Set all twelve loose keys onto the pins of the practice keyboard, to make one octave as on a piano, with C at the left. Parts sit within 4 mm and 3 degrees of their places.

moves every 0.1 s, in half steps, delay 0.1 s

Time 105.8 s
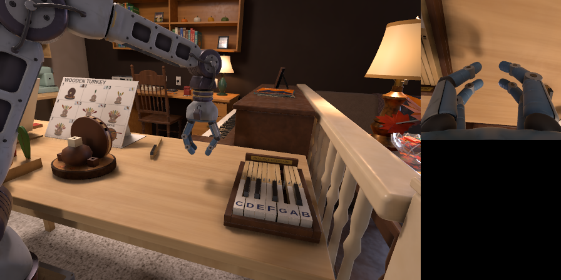C518 R490565420500600498401500512030t518477647i518522647m482523647r482477647e413482370

R420500576503490501500
R420500576503490501500
R419500574501490502500
R419500574501492502500
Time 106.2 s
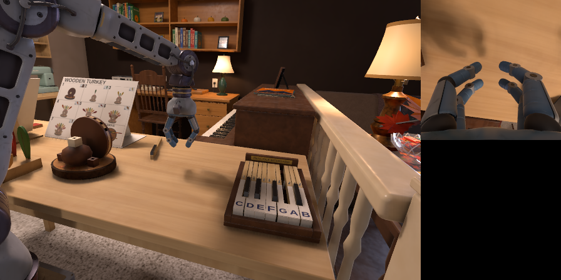C518 R473565435500600499400500504030t518477647i518522647m482523647r482477647e406481373

R420500576503492501500
R420504576503492501500
R424514571501492502500
R431524564
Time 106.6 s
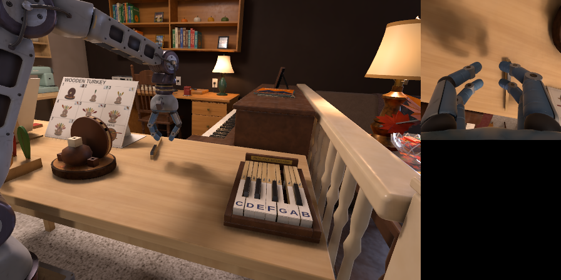C518 R456565451500600500400500498030t518477647i518522647m482523647r482477647e401481377

R452532544502496499500
R474536523
R491526508
R498510504501500502500
